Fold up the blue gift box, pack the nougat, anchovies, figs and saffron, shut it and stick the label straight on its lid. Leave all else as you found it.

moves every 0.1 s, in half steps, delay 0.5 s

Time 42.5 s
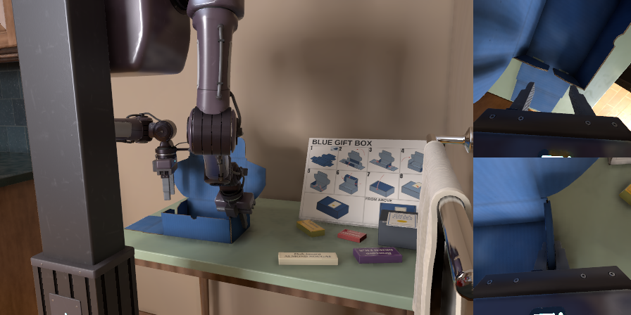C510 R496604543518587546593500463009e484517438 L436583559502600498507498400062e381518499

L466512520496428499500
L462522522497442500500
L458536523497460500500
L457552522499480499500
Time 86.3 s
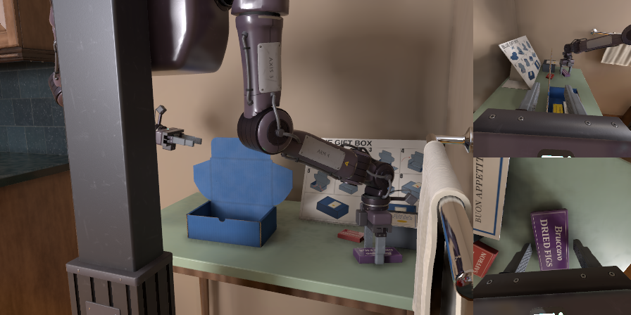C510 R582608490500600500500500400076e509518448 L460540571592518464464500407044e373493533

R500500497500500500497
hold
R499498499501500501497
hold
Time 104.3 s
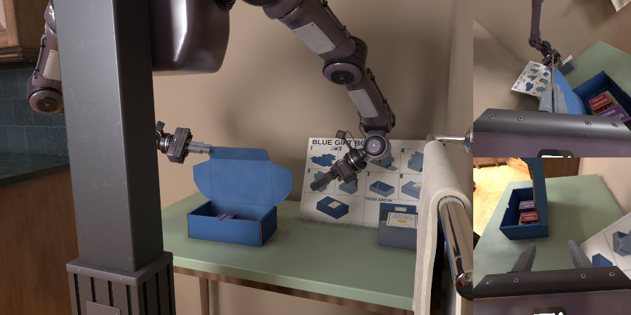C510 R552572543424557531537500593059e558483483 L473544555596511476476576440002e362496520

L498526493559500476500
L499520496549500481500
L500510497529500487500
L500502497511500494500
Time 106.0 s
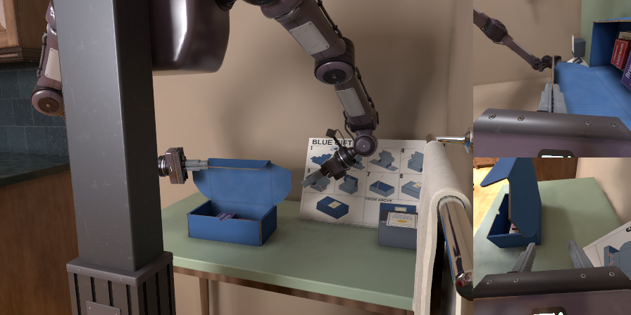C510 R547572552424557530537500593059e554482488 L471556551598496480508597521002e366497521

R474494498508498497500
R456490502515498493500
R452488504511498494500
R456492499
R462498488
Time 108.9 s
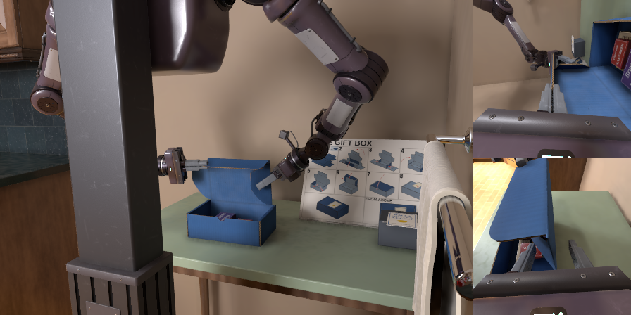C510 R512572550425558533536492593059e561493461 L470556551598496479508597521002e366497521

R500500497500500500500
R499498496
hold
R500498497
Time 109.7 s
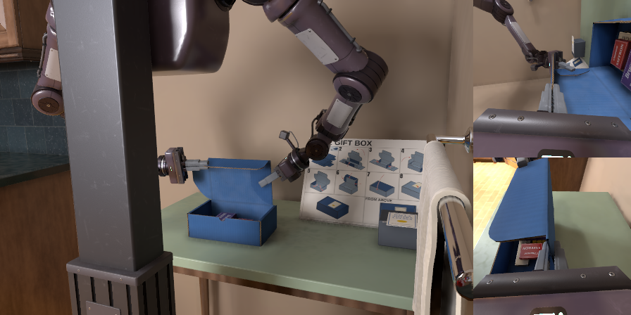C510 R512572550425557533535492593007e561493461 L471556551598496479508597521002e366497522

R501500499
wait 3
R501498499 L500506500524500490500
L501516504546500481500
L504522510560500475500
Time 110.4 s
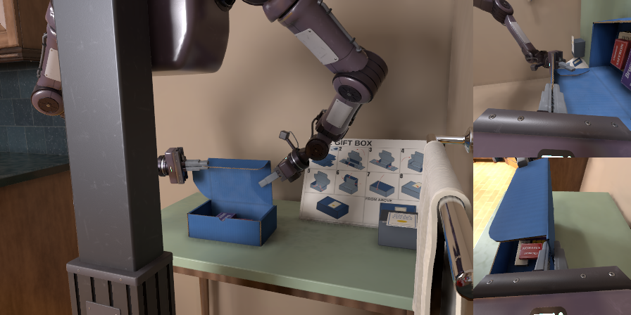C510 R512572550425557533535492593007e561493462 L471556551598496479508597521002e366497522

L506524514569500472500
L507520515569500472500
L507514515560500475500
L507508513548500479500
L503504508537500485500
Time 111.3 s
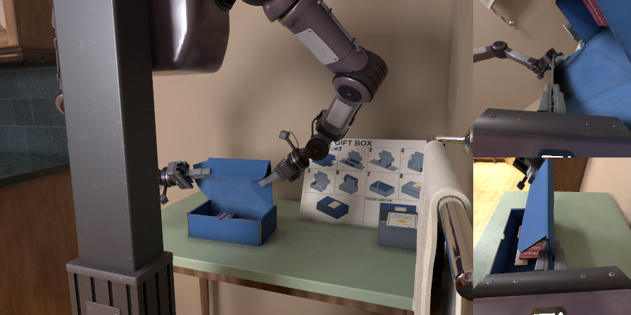C510 R512572550425557533535491593007e561493462 L472563556595486473530560574002e381500529

L496492490486500503540
L493488485470500510540
L491480480452500518540
L490478476438500524527
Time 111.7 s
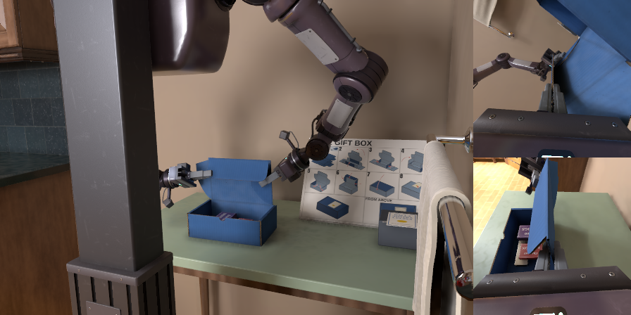C510 R512572550425557534535491593007e561493461 L473564557594485471533546583002e385501530

L490476479433500527500
L491472483431500528500
R499498499500500500500 L494470486434500525500
R499498499 L493472490441500524500e473498476
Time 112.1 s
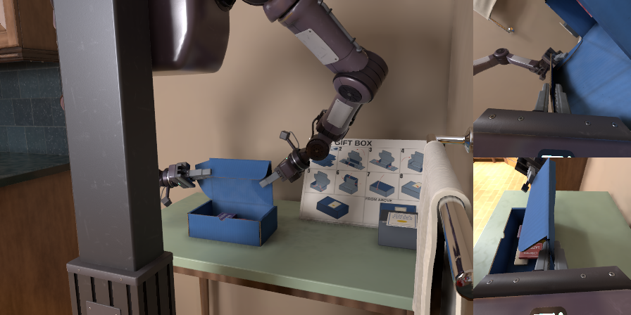C510 R512573550425557534536492593007e561493462 L473563556595486473530557577017e381500529

L484480499455498518500
L475484506466494512500
L462482513462490516500
L452476521452488521500
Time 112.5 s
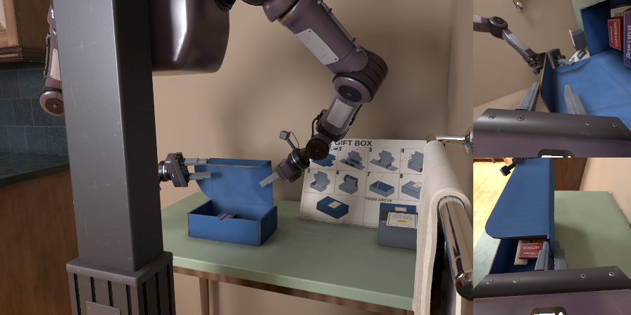C510 R512572550425557534536492593006e561493462 L471558552597493479515591539044e369498524

L447474529444486524500
L445476534438484529516
L454486536438484535500
L464498540440486539500
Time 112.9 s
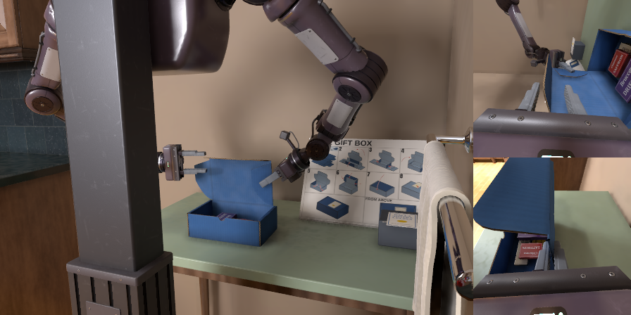C510 R512573550425557533536492593006e561493462 L468553552598499482501600503044e362496518

L471504542441488541500
L475508543441488541500
L477510541441488543500
L475510540443488542500
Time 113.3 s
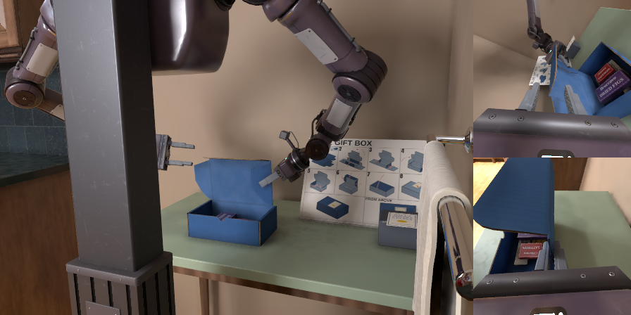C510 R512572550425557533536492593006e561493462 L457548558599513491484591461044e352490512

L481516546450490538500
L492528551460492530500
L509542556478496517500
L525556555493500504500e600498575
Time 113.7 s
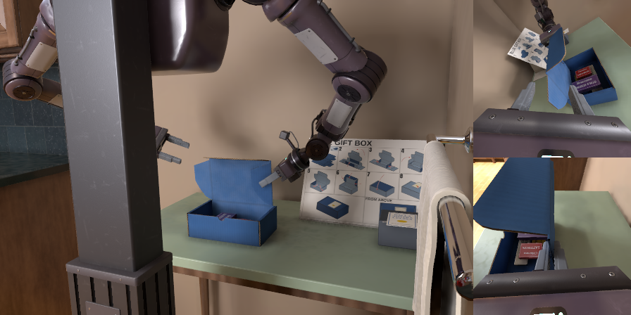C510 R512572550425557533536492593006e561493462 L449549568592538489467556424060e351486517

L533550538
L530536521
L517520503
hold
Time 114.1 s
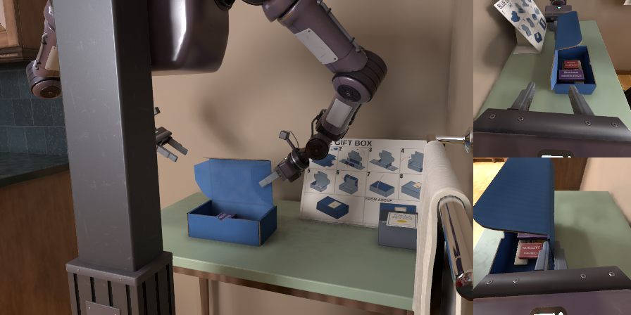C510 R512572550425557533536492593006e561493462 L445553577581555478464517408060e362486531

L499498496501500501500
L499498496
L504498496
L524502495496502501500
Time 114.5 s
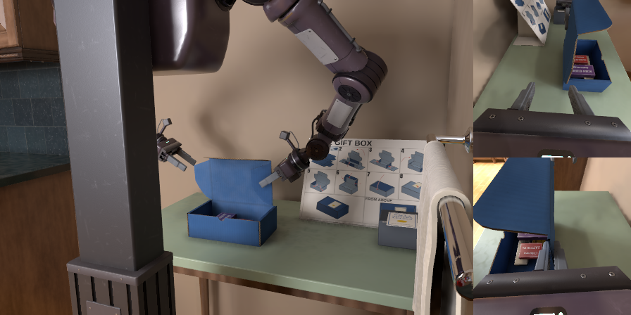C510 R512573551425557533535493593006e561493462 L452565588579556475464509407060e380486543

L545504491493506504500
L548502482e536496515
L536500471499502501500e497506494
L515498462
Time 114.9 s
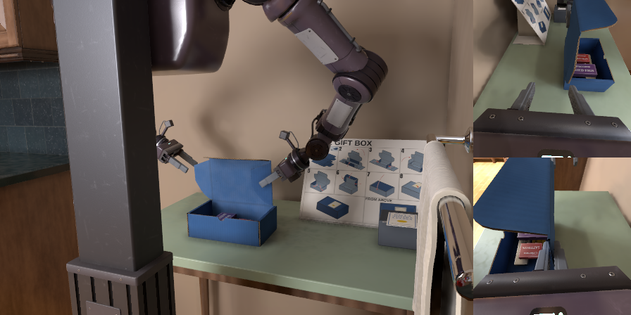C510 R512572550425557533536492593006e561493462 L452565588578557475464509407060e381486543

L499498458
L498500453
L502500452
L509500453
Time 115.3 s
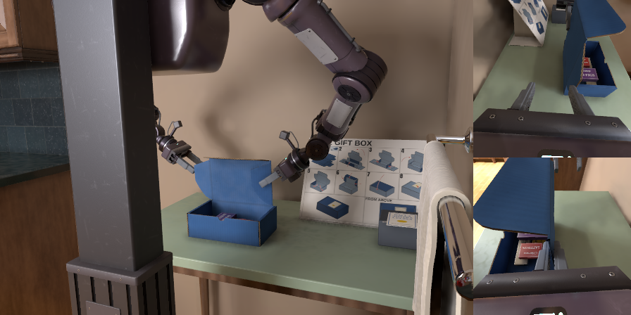C510 R512573550425557533536493593006e561493462 L460567587577557471461506408060e387486545

L519500457
L528500463
L533500468500500497480
L536498474
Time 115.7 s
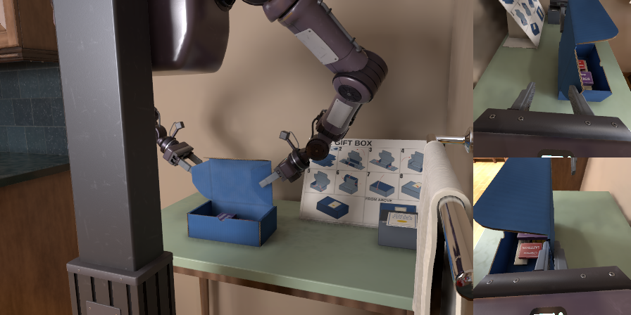C510 R512573550425557533535492593006e561493462 L462567579576558471461505408060e379489540

L535498478500498500500
L525496474
R496498499503502500533 L514494469
L507496479
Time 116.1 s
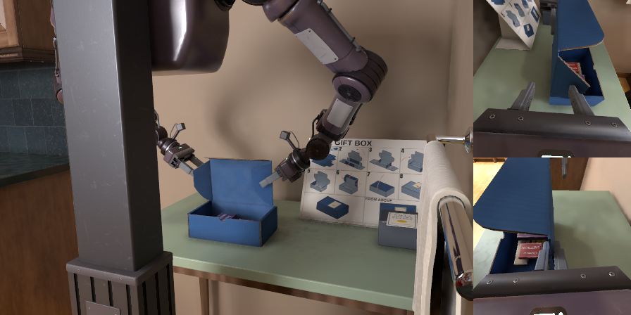C510 R513573550425557533535493593006e561493462 L465567570576558471460505408061e374492535

R496498499500500500500
hold
hold
L500498497
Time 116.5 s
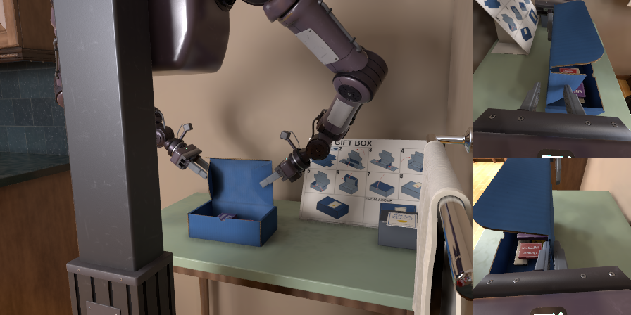C510 R513573550425557533535493593006e561493462 L471567565576558471461505408041e375494533

hold
hold
R500498494
R507494476500504500500 L498498493504500499500
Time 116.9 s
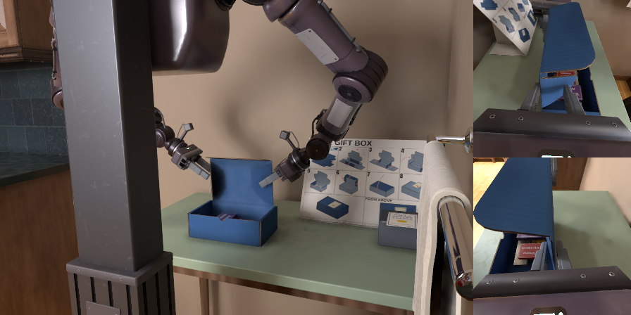C510 R512572550425557533536492593022e561493462 L472567563577557471461505408041e374495531

R512490459503508500500 L497500489506500497500
R509496456511506497500 L494502483511500494500
R502504466518502493500 L493508476518500493500
R495512473522500491500 L488514475524500490500
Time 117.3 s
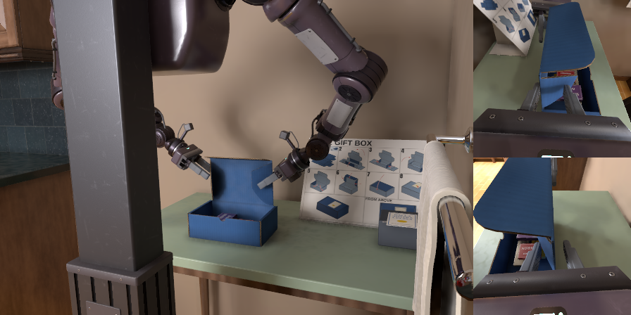C510 R512572550425557533536492593040e561493462 L472567563577557471461505408041e374495531

R490518476527500490500 L487520473528500488500
R490522476529500487500 L488524472529500487500
R490522476531500485500 L490526470529500487500
R490524476531500485500 L488530472531500488500
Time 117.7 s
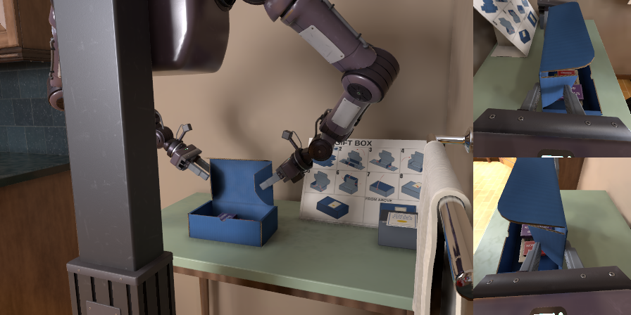C510 R514572544427557538539489591040e564493452 L471567561578557474461511409041e371495529

R491528478529500487500 L491532475531500488500
R493528482528500488500 L493530479529500487500
R494526486524500490500 L491526486525500488500
R496518490514500494500 L477508500510498496500
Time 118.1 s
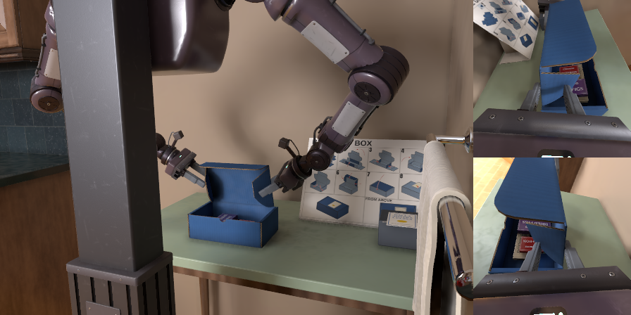C510 R513575539432554549537468587040e564493442 L469571556583554485463533413041e363495521

R499510496 L462488513494498503500
L448476522485494516500
L442472519478492529540
L463466503470492543540
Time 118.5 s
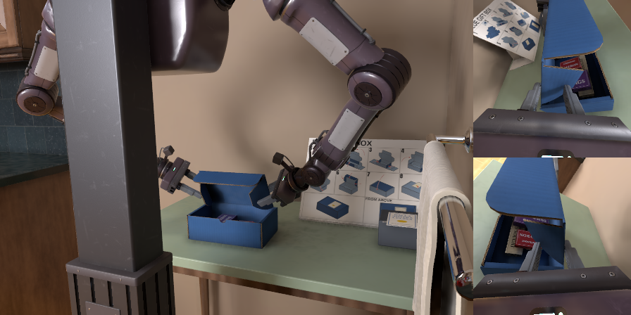C510 R511580535437548561532444576040e562496435 L467578551588548497467555424041e360497514

L488462489466494556540
L498458482463496561540
L497456480462496563540
L498456482463498561540
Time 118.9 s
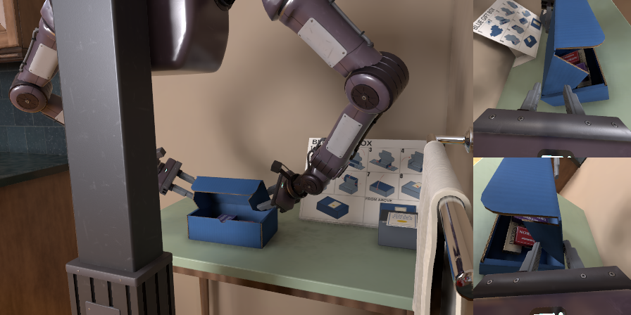C510 R511582535438545565531438572040e560497434 L459577553586551498467554422040e355493513

L501458482466498559530e603508583
L522462474474498547500e599490582
L553470465484500529500e588480571
L566480463492500514500e572480552
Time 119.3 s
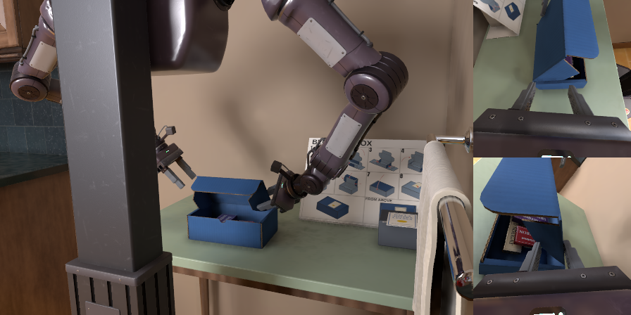C510 R511582535439545565531438572040e560497434 L454570552566575488458523412059e355487522

L562490468e556480537
L539496479e536486521
L514498491
hold
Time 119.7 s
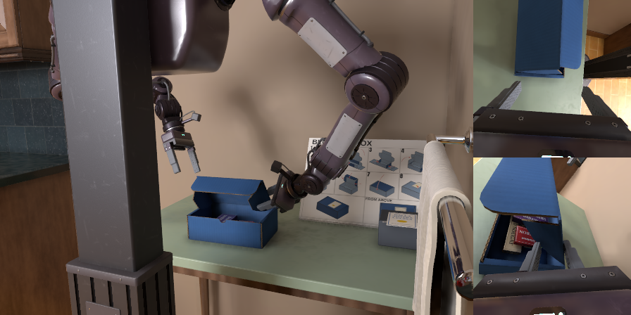C510 R511582535438545565531438572040e560497434 L454561549530590468460481410110e373488538

hold
hold
hold
hold
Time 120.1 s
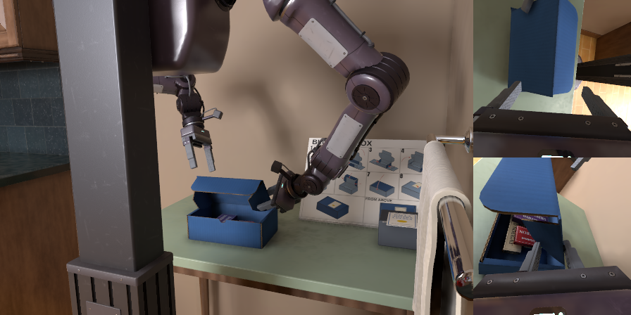C510 R511582535438545565531438572040e560497434 L468558542521591463463472411110e385484546

L497500500
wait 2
L505518477e503498503
L511538460501498499500e504496504
L505542469e503502500
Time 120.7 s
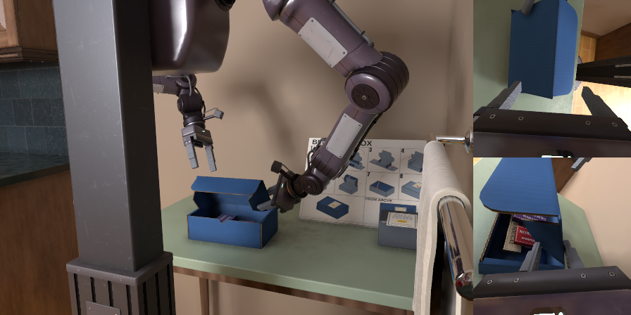C510 R511582534438545565531438572040e560497434 L469558542521590463463472411110e385484546

L498540484504498499500
L496540490508500497500
R500502494 L494536492511500494500
R515500490 L494532492514500494500
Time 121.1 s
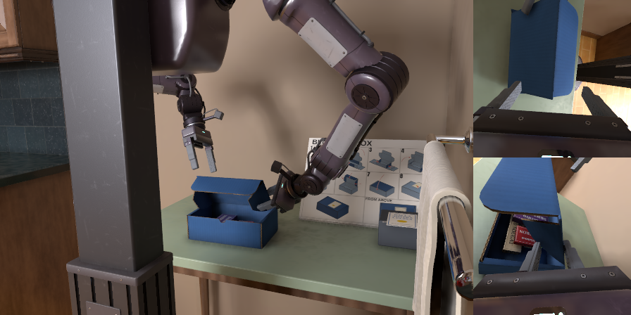C510 R511582534438545565531438572040e560497434 L469560540521590463463472411110e385484546

R534494485 L496530490517500494491
R555484478 L496528490518500493500
R567480471500500500494 L496526493518500493473
R574470460 L499518501514500494500
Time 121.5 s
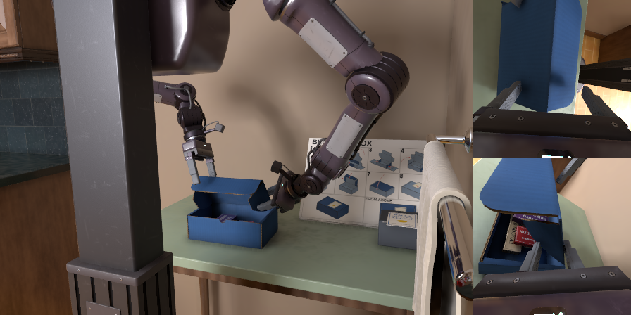C510 R511582534438545565531438572040e560497434 L470568536522591465464475410110e384485545

R578462453 L502510510510500496460
R580460452 L505504515508500497469
R578460451 L506504517508500497473
R578460451 L505504515507500496500
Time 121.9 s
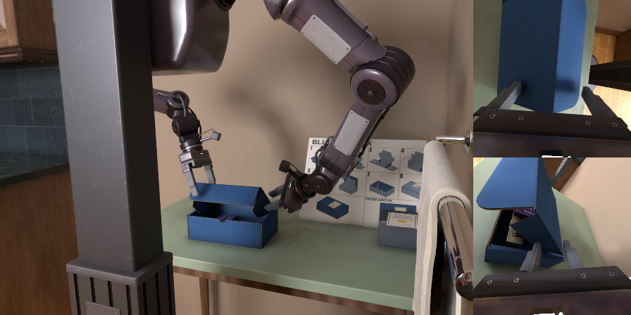C510 R518581531438545564531439573039e563494432 L469575534528594478462489408110e379487542

R570462453 L505504518507500496500
R543476472 L503506514
L499506507501498499500
L497504503500498500500
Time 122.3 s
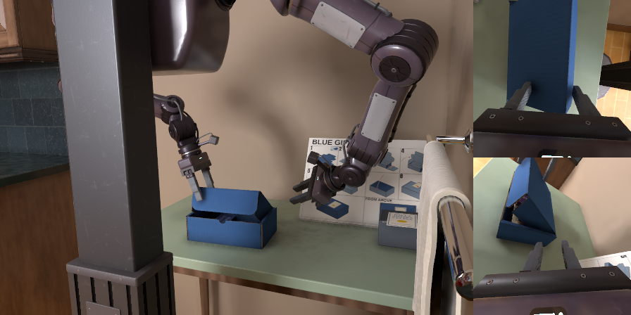C510 R536574522438546564531439573033e570483425 L470578537531594487462500407067e377488540

hold
hold
hold
hold
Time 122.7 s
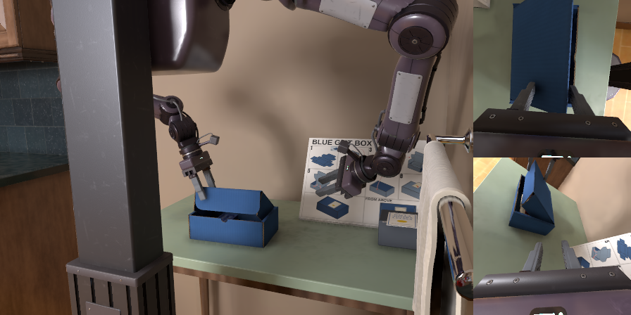C510 R550567513438546564531439573033e574473420 L471578539534594492462506408061e377488540

hold
R496500501
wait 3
R532508481507522481500 L496506501500496500500
R567516465515542462500 L497508500503494500500
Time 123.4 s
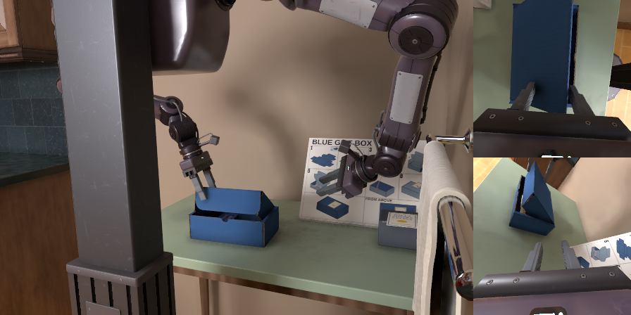C510 R551566513438545564531439573033e574473420 L472578539534594493462507408061e376488540

R584514453519552454500 L496512496504494499500
R592512450522556452500 L494516492507496498500
R595512447522558449500 L493520493508498497500
R597512446522560449500e460546467 L493522493508498497522
